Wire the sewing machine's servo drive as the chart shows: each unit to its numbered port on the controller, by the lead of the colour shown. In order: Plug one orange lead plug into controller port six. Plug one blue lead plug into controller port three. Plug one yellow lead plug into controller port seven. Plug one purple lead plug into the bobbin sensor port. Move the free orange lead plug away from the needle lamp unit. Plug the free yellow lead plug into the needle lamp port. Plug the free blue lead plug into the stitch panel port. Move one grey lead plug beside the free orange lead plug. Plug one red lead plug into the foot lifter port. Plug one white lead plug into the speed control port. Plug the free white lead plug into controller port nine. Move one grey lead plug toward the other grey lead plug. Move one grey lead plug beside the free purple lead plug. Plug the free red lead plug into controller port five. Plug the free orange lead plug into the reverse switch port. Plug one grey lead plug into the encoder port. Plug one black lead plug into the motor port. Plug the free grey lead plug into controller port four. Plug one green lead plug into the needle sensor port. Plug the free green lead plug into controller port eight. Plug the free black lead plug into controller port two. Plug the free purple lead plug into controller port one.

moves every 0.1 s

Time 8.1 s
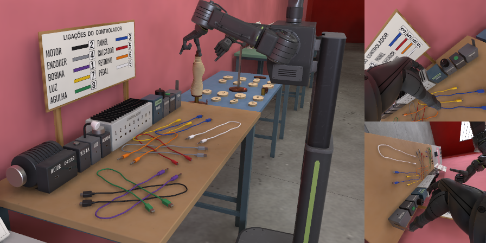C519 R547588773445582514475500403061t513489603i513589604m505537563r491534556l482533550e646555774 L509572715500600500594500466061t513511603i513411604m505464562r491466556l482467550e520522628

B498461478
B499467482
B499474486
B499481489
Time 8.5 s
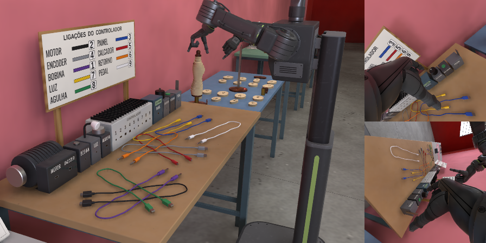C519 R559588789445582517470500405061t513489603i513589604m505537563r491534556l482533550e658554786 L518572734500600499592500462061t513511603i513411604m505464562r491466556l482467550e525522647

B499488493
hold
hold
hold
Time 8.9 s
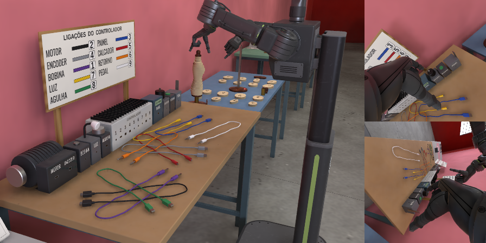C519 R561587791445582518469500405061t513489603i513589604m505537563r491534556l482533550e661554788 L519572735500600500592500461061t513511603i513411604m505464562r491466556l482467550e526522651

hold
hold
hold
hold
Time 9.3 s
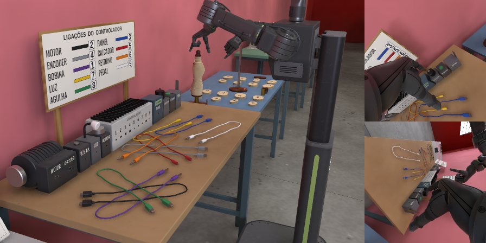C519 R561588791445582518469500405061t513489603i513589604m505537563r491534556l482533550e661555788 L519572736500600500592500461061t513511603i513411604m505464562r491466556l482467550e526522651

hold
hold
R500501498 L500501498
R501506499e499506500 L501506499e501508502
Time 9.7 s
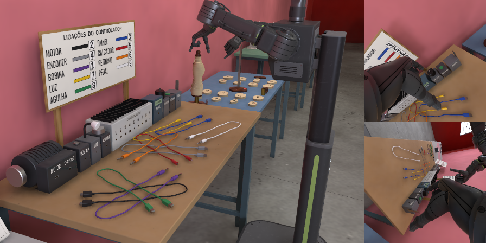C519 R561588791446582518469500405061t513489603i513589604m505537563r491534556l482533550e661554788 L519572735500600500592500461061t513511603i513411604m505464562r491466556l482467550e526522651

R501514499e499514500 L501514499e501516502
R501522499e499523500 L501523499e500524501
R501529498e499525500 L501530498e499529502
R501529498e499525500 L501530498e499529502
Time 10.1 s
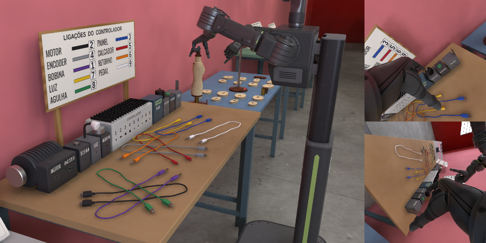C519 R561596791446582518469500405061t513489603i513589604m505537563r491534556l482533550e661561788 L519580736500600500592500461061t513511603i513411604m505464562r491466556l482467550e526528651

R501528498e499523500 L500528498e500527502
R501525498e499523501 L501525498e501526501
R501526499e499525501 L501526498e501528501
R501527499e499527501 L501527498e501529501
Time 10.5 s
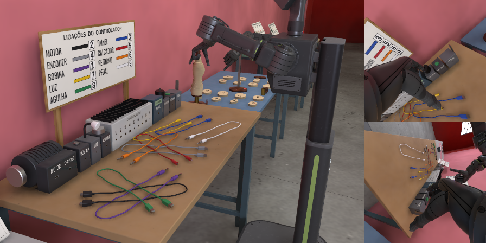C519 R561605791445582518469500405061t513489603i513589604m505537563r491534556l482533550e661569788 L519589736500600500592500461061t513511603i513411604m505464562r491466556l482467550e526537651

R500528499e499529501 L500528499e500530501
R500526498e499527501 L500526499e500528502
R500524498e499525500 L501525499e500527502
R501523498e499523500 L501523498e501525501
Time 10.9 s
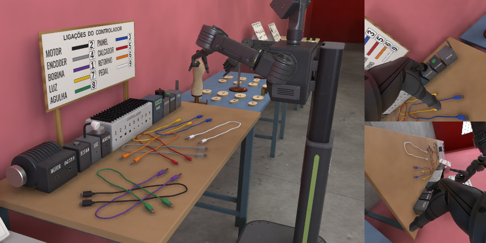C519 R561614791446582518469500405061t513489603i513589604m505537563r491534556l482533550e661578788 L519598736500600500592500461061t513511603i513411604m505464562r491466556l482467550e526547651

R501519498e499524501 L501520498e502524501
R501512498e499518501 Le502517501
hold
hold
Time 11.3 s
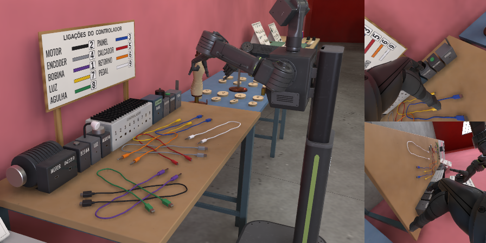C519 R561618791445582518469500405061t513489603i513589604m505537563r491534556l482533550e661585788 L519602736500600500592500461061t513511603i513411604m505464562r491466556l482467550e526553651

R501500499 L501500498
hold
hold
hold
L496502491499501501500t500496501i500504501e499496495
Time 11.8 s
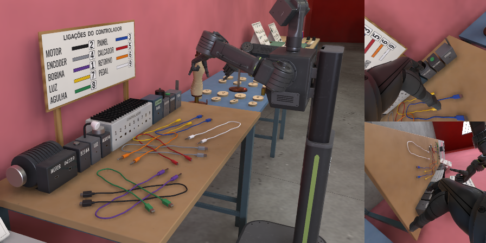C519 R561618791446582518469500405061t513489603i513589604m505537563r491534556l482533550e661585788 L519603736500600500592500461061t513511603i513411604m505464562r491466556l482467550e526553651

L490505481497501502500t500491501i500509501e499488488
L481509466494502503500t500489501i500511501e500478478
L474512455492502503500t500487500i500513500e502472471
L469513447491502504500t500488500i500513500e499477466
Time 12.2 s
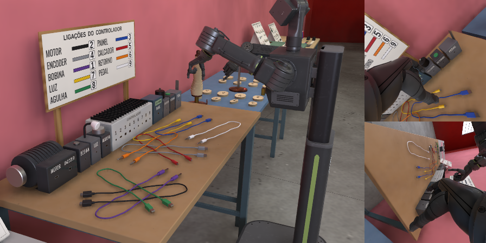C519 R561618791446582518469500405061t513489603i513589604m505537563r491534556l482533550e661585788 L514605727497600495591500459043t513499605i513424605m505464562r491466556l482467550e526547645

L468514444491502504500t500488500i500513500e499481465
L468515443491503504500t500487500i500512500e498486465
L468515443490503505500t500490499i500509499m500500499r500500499l500500499e497491465
L468515443490503505500t500501500i500501500m501500500r501500500e496497465
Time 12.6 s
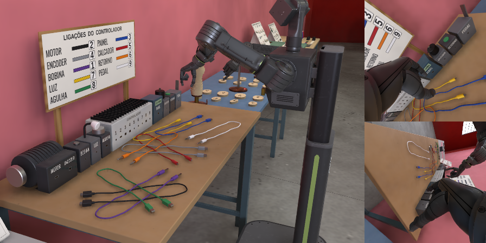C519 R561618791445582518469500405061t513489603i513589604m505537563r491534556l482533550e661585788 L503610708492599485590501456020t513484604i513439605m505464562r491466555l482467550e525541632

L468515443490503505500t500499500i500501500r501500500e494503464
L468516443490503505500t500495499i500506499r499500500e492510462
L467516443490502505500t502477495i503522494m500500498r499500498l501500499e493511462
L467516443491502505500t500498500i500500501m499500500r499500500l501500501e495511463
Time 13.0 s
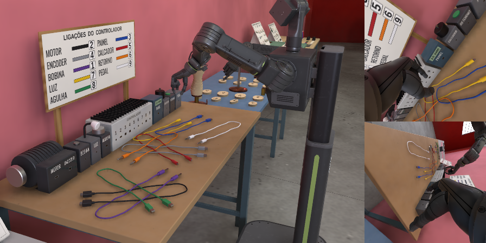C519 R561618791445582518469500405061t513489603i513589604m505537563r491534556l482533550e661585788 L492615690486596474588501453010t513478603i514447604m506464562r491466555l482467549e523543619

L468516443491502505500i499493502r500500501e497510464
L468516443491503506500l500500501e497515462
L468516443490503506500e497520460
L468516443490503506500e498526457
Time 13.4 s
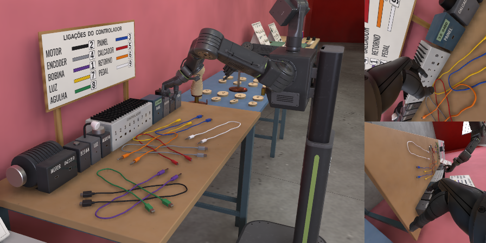C519 R561618791445582518469500405061t513489603i513589604m505537563r491534556l482533550e661585788 L481621671479591465587501450016t513481604i513440606m505464562r491466556l482467550e523548606

L468516443491503506500e499531459
L468516443491503506500e502533457
L468516443491503506500e504535459
L468516443491502506500e507537459
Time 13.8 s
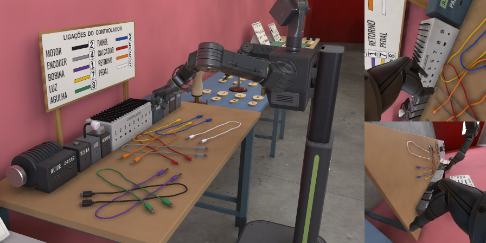C519 R561618791445582518469500405061t513489603i513589604m505537563r491534556l482533550e661585788 L470626652472586457585501447017t513482604i513440606m505464562r491466556l482467550e523558592

L468516443491502506500e509537462
L467516442491502507500e511533466
L467517442491503507500e512531470
L468518443492503507500
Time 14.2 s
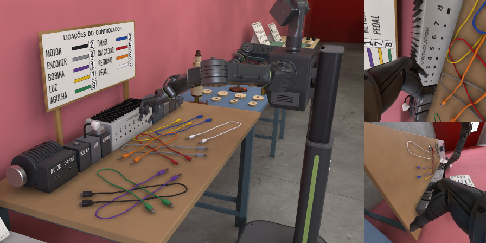C519 R561618791445582518469500405061t513489603i513589604m505537563r491534556l482533550e661585788 L459631633465579449583501445017t513482604i513440606m505464562r491466556l482467550e527569580

L469521445492503506500
L470527449494502505500
L472532455495502504500
L478530464497501503500e501519496
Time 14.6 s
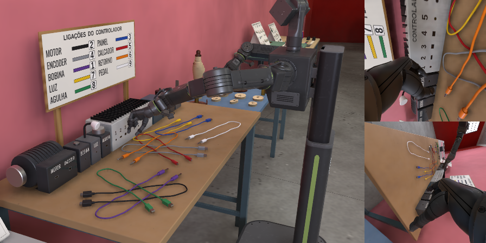C519 R561618791445582518469500405061t513489603i513589604m505537563r491534556l482533550e661585788 L448639616460573444582501443017t513482604i513440606m505464562r491466556l482467550e529575575

L485524475498501502500
L491515485
L495508492
L498503496500500501500
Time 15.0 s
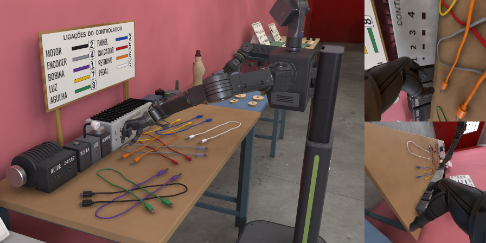C519 R561618791446582518469500405061t513489603i513589604m505537563r491534556l482533550e661585788 L444646609458571443581501442017t513482604i513440606m505464562r491466556l482467550e530580574

hold
hold
L501500500
hold
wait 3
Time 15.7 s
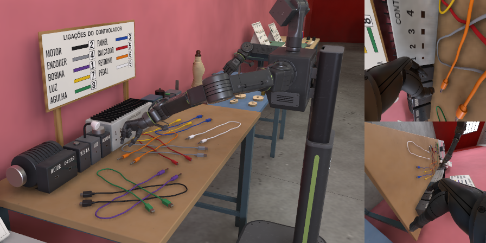C519 R561618791446582518469500405061t513489603i513589604m505537563r491534556l482533550e661585788 L444646609458571443581502442017t513482604i513440606m505464562r491466556l482467550e530580574

hold
L501499499
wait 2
L502505494
L502512490
L502519487
L501523487
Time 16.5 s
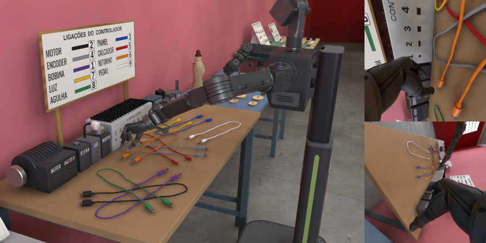C519 R561618791446582518469500405061t513489603i513589604m505537563r491534556l482533550e661585788 L444649607458571443581502442017t513482604i513440606m505464562r491466556l482467550e530581574

L499523489
L499521493
L499514495
L500508498
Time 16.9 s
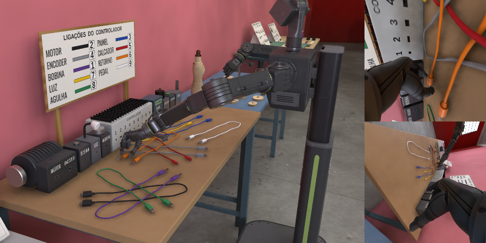C519 R561618791446582518469500405061t513489603i513589604m505537563r491534556l482533550e661585788 L443656604458571443581502442017t513482604i513440606m505464562r491466556l482467550e530584575

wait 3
L501500499
L501501499
hold
hold
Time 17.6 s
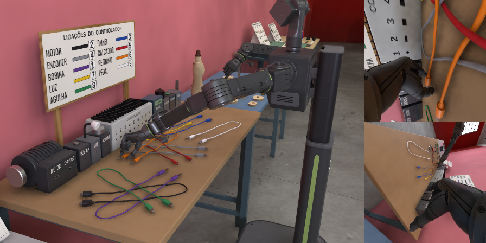C519 R561618791446582518469500405061t513489603i513589604m505537563r491534556l482533550e661585788 L443658604458571443581502442017t512482604i513440606m505464562r491466556l482467550e529585575

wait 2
Lt501498501i500503500
Lt501496501i500506500
Lt501495500
Lt501493500i500506500
Lt501493500i500506500
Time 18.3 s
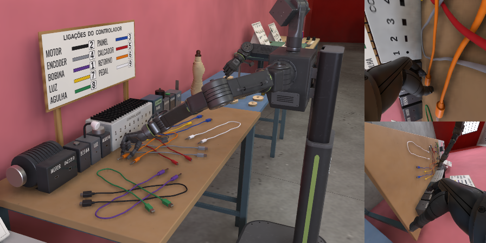C519 R561618791446582518469500405061t513489603i513589604m505537563r491534556l482533550e661585788 L443658603458571443581502442011t512478605i513445606m505464562r491466556l482467550e529585575

Li501507500
Lt501494500i501507500
Lt501493499i501508499
Lt501497499i501506499
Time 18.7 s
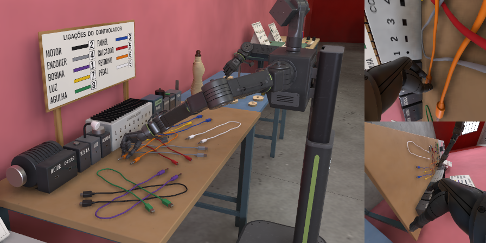C519 R561618791446582518469500405061t513489603i513589604m505537563r491534556l482533550e661585788 L443657604458571443581502442003t512473605i513449607m505464562r491466556l482467550e529585575

Lt501492497i502511496m500500499r500500499l500500499
Lt502486495i503516494m501500497r500500497l501500498
Lt502483494i503518492
Li503517493m500500497l501500498
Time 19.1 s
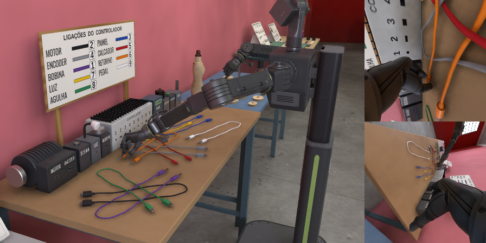C519 R561618791446582518469500405061t513489603i513589604m505537563r491534556l482533550e661585788 L443658604458571443581502442002t512472605i513451606m506464560r491466554l482467549e529585575

L501499499i503517493m500500497r500500498l501500498
L501496499t502485495i503516494r500500498
L503490499t502484494i502517493m500500497r500500498l500500498
L505481498t502486495i502515494r500500498l500500498
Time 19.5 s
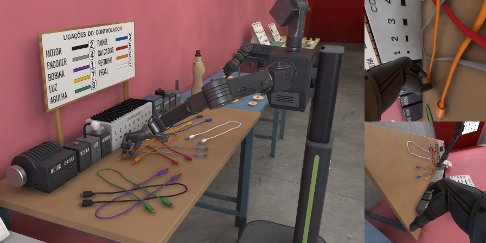C519 R561618791446582518469500405061t513489603i513589604m505537563r491534556l482533550e661585788 L444657603458571443581502442002t512472605i514451606m505464557r492467552l483467546e530584574

L511470495t501491498i501510497m500500497r500500498
L518461492t501492498i501509497m500499498r500499498l500499498
L520458490t501491498l500499499e521485474
L519463491t502489496i501511496e520488477
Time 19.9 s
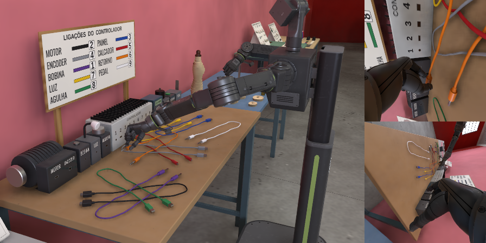C519 R561618791446582518469500405061t513489603i513589604m505537563r491534556l482533550e661585788 L448646602458571443581502442003t512473605i514451606m505463554r492466549l482467544e535580567

L514474494t502487496i502512496r500499499l500499499e514492485
L508486497t502485495i502514495m500500499e508497491
Lt502484495i502515494r500499499e503499496
L501498499500500500500t501489497i501511496r500499499l500499499
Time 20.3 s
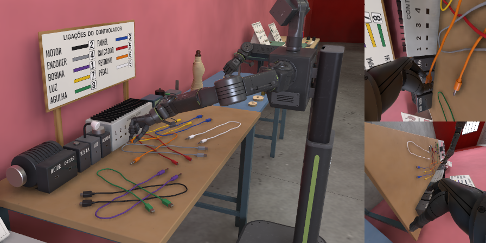C519 R561618791446582518469500405061t513489603i513589604m505537563r491534556l482533550e661585788 L451639600458571443581502442003t512472605i513451606m505463553r492465548l482466543e539579564

Lt501492498i501509497
Lm500500501l500500501
L501499499r500500501
hold
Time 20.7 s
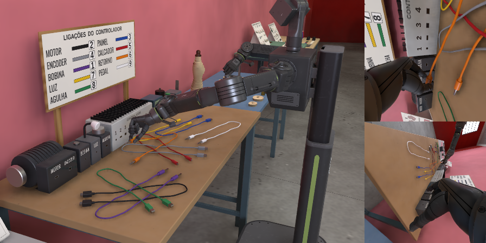C519 R561618791446582518469500405061t513489603i513589604m505537563r491534556l482533550e661585788 L451639600458571443581502442003t512473605i513451606m505463554r492464548l482465544e539579563

hold
hold
L504499505500503500500t502488496i502511496
L508499512500508500500t501487496i502512496r500500499l501500499
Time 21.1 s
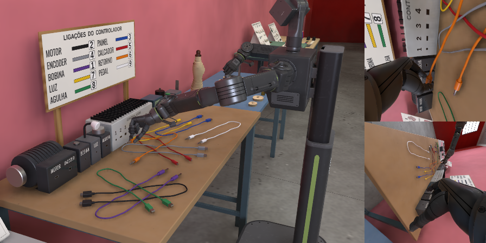C519 R561618791446582518469500405061t513489603i513589604m505537563r491534556l482533550e661585788 L452639601457571444580502440003t513472605i513451606m505463554r492464549l482465544e539579563

L513498522500514500500m500500499
L517498530500519500500
L520498535500522500500
L521499538500523500500t502486496i502515495r499499499
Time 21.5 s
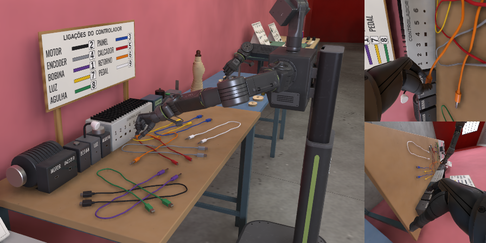C519 R561618791446582518469500405061t513489603i513589604m505537563r491534556l482533550e661585788 L456639609448570452569501427003t512472605i513451606m505463553r492465548l482465543e541579562

Re499499501 L521499538501523500500t503483494i503517493e502497498
L521499538501524500500t503481493i504519492
L521499538501524500500t503479492i504520491
L521498538500524500500t503477490i504522490
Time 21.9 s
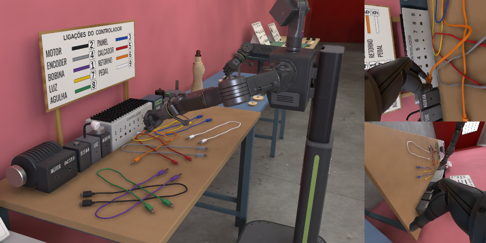C519 R561618791446582518469500405061t513489603i513589604m505537563r491534556l482533550e661585788 L462638623437570468547502412002t512472605i513452606m505463553r491464547l482465543e542578561

L521499538500524500500t503476490
L520498538500524500500i504523489
L520498538501524500500
L520498538501524500500
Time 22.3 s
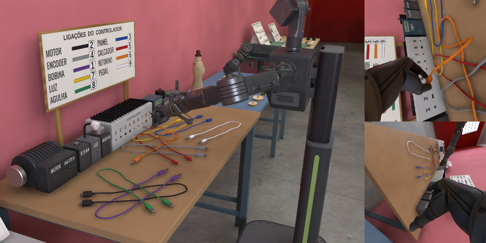C519 R561618791446582518469500405061t513489603i513589604m505537563r491534556l482533550e661585788 L469638638430570488518501402002t510471604i515452606m505463553r491464547l482465543e541578562

L520498538501524500500t506477490i503523489
L519499537500524500500e488494512
L519499537500524499500
L519499538500524499500t508477491
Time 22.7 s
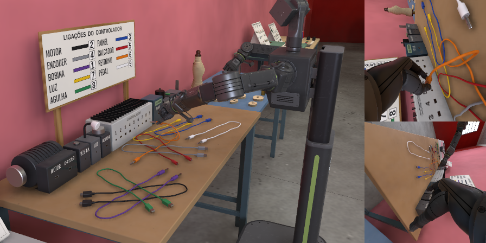C519 R561618791446582518469500405061t513489603i513589604m505537563r491534556l482533550e661585788 L474638649429570505494501400002t509471604i514452606m505463553r491464547l482465543e537576566

L519498538501523500500
L517499536501523500500
L506503528501519500500
L493507518500515500500t506483494i503516494l500499499e479477536
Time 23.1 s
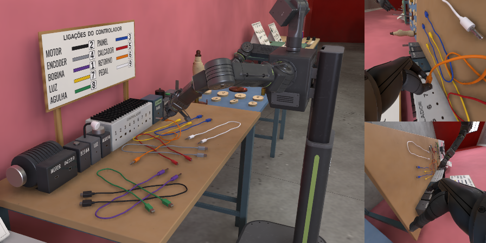C519 R561618791446582518469500405061t513489603i513589604m505537563r491534556l482533550e661585788 L479638663433570525467502406002t512472605i514452606m505463553r491464547l482465543e530567575

L477515506t505488496i502511496
L467520497t504488496
L466520493e487513519
L473515493500501500500t502486496i501515495e491513513
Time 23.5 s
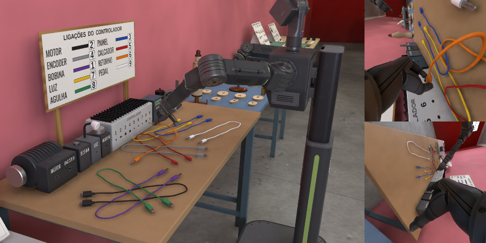C519 R561618791446582518469500405061t513489603i513589604m505537563r491534556l482533550e661585788 L469644663435571528461502408003t514472604i514451606m505463553r491464547l482464542e525566584

L483509495t502484495i502517494e495510507
L491505496t502486496i502514495e498508502
Lt502488496i501512495
hold
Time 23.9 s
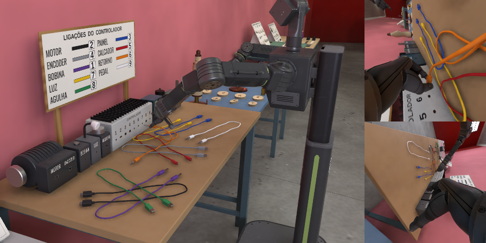C519 R561618791446582518469500405061t513489603i513589604m505537563r491534556l482533550e661585788 L466646662435571529461502408003t514472605i515451606m505463553r491464547l482464542e523569585

hold
hold
hold
hold
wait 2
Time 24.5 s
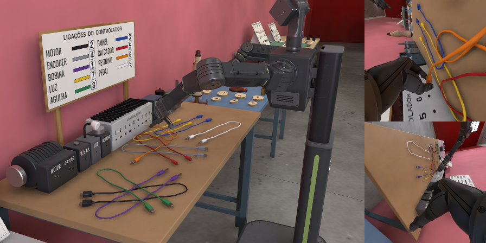C519 R561618791446582518469500405061t513489603i513589604m505537563r491534556l482533550e661585788 L465646662435571529461502408003t514473605i514451606m505463553r491464547l482464542e523570585

hold
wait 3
Lt500487496i501511496
hold
hold
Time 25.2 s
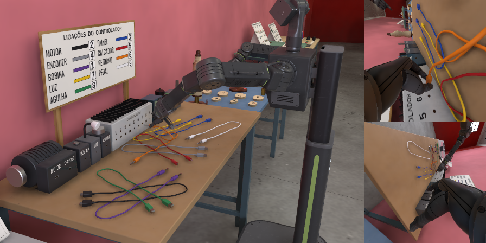C519 R561618791446582518469500405061t513489603i513589604m505537563r491534556l482533550e661585788 L465646662435571529461502408003t513472605i513451606m505463553r491464547l482464542e523570585

hold
hold
hold
hold
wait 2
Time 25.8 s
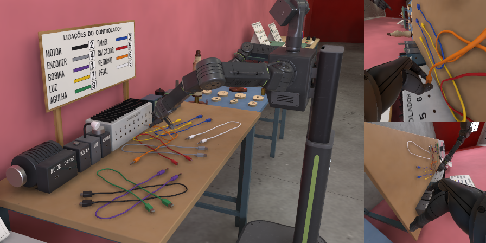C519 R561618791446582518469500405061t513489603i513589604m505537563r491534556l482533550e661585788 L465646662435571529461502408003t513472605i513451606m505463553r491464547l482464542e523570585

hold
L496501499500501501500e499505501
L491503499501503501500e497509504
L488504498501504502500e496513505
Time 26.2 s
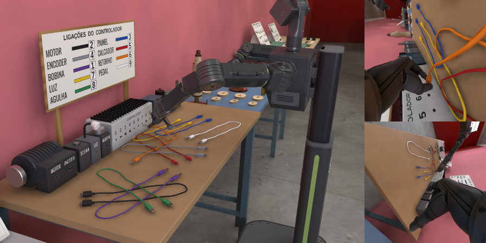C519 R561618791446582518469500405061t513489603i513589604m505537563r491534556l482533550e661585788 L464647662435570530459502409003t513472605i513451606m505463553r491464547l482464542e523571586

L488504498501504502500e496511506
L491503499501503502500e497511504
Le499508501
hold
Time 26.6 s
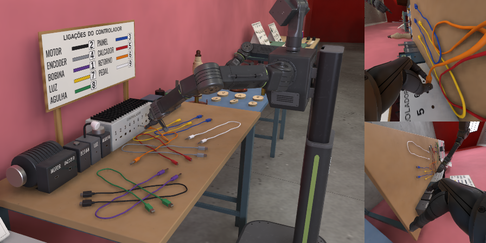C519 R561618791446582518469500405061t513489603i513589604m505537563r491534556l482533550e661585788 L461648662435569533456502410003t513472605i513451606m505463553r491464547l482464542e522574587

hold
hold
hold
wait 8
L500500498
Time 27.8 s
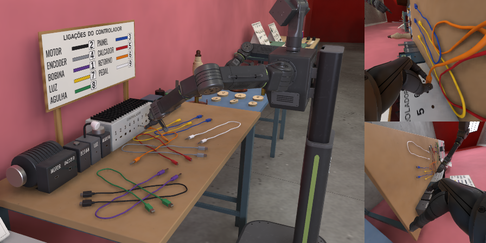C519 R561618791446582518469500405061t513489603i513589604m505537563r491534556l482533550e661585788 L461648662435568533456502410003t513472605i513451606m505463553r491464547l482464542e522575586

hold
L498500498
L497499500e499503502
L496499501e498505503
